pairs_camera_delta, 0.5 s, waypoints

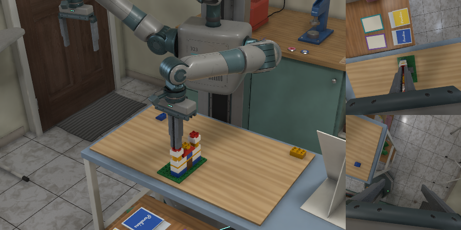R -369 -282 1911, 3 85 52, -91 -18 36, 128. L 11 92 1524, 3 86 51, -78 -30 55, 7. Base. Camera 1009, -3 -85 -52

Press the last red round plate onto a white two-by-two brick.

R: position x=-1 y=+2 z=-1 rotation rx=+0.1 ry=+0.0 rz=+0.0 | L: position x=-1 y=-8 z=-6 rotation rx=+0.5 ry=+0.1 rz=-0.2 grip=+40 | base forward=+0 left=+0 turn_left=+0.0
